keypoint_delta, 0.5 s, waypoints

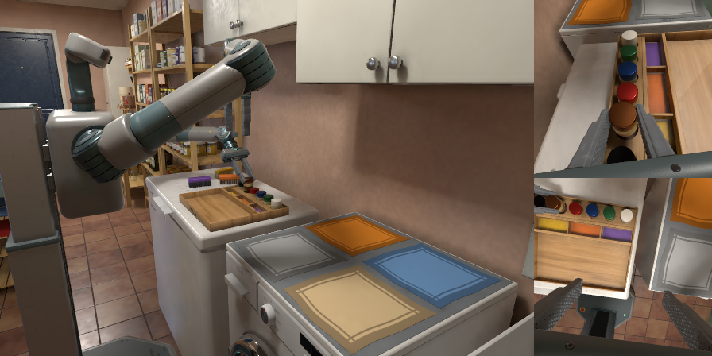R -103 158 1188, 0 100 0, 50 0 -87, 128. L -85 422 1491, 46 71 -54, -77 1 -64, 41. Base. Camera 505, 0 27 96, 100 0 0

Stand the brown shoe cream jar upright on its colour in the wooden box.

L499512501504500502496501496 B500500500
